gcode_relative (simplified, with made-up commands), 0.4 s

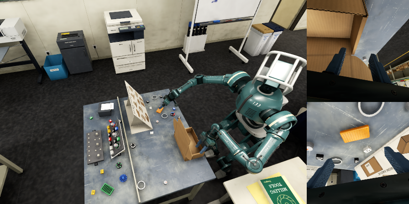R 596 -404 868, 36 -36 -86, 71 70 0, 108. L 491 114 890, 56 20 -81, 0 97 25, 50. Base. Camera 985 564 2009, -20 -65 -73, -96 28 1

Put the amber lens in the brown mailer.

T1 G91 G1 X10.4 Y-11.0 Z-52.9
